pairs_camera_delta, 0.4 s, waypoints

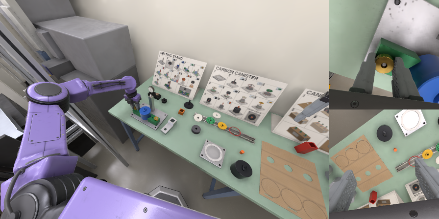R 393 51 264, 0 65 76, -58 -61 53, 94. L -205 -15 781, 0 65 76, 95 24 -21, 29. Base. Camera 650, 0 -65 -76

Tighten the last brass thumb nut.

R: position x=+1 y=+0 z=+1 rotation rx=-0.3 ry=-0.3 rz=-0.1 | L: position x=+0 y=+0 z=-1 rotation rx=+0.0 ry=+0.4 rz=+0.4 grip=+10 | base forward=+0 left=+0 turn_left=+0.0
